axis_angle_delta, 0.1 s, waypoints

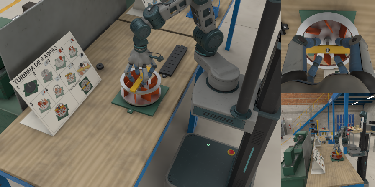R 418 162 127, 0 0 -100, 70 71 0, 62, tips 0 -41 157, 40 0 158, 0 40 158, -40 0 158. Base. Camera -61 1186 1070, 31 -66 -68, -91 -42 -1

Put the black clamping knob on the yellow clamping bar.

position: 0.0 -0.1 1.1; rotation: 0.45 0.00 -0.89 0.6; gripper: 5.9; thumb: 0.0 0.2 0.1; index: -0.1 0.0 0.0; middle: 0.0 -0.1 0.0; ring: 0.1 0.0 -0.1
base: 0.0 0.0 0.0
